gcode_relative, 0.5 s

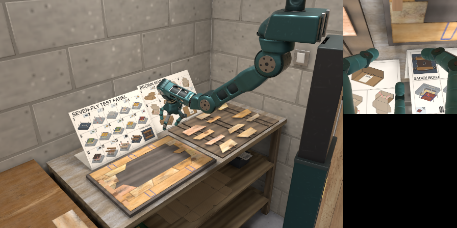R 628 -105 113, 33 -2 -94, 67 71 22, 80, tips 0 -48 152, 42 24 152, -42 24 152. Base. Camera -193 1074 867, 50 -75 -44, -84 -55 -3

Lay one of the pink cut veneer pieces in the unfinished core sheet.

G91 G1 X-34.1 Y-95.8 Z-17.5 A-4.4 B12.8 C29.4 S80.4
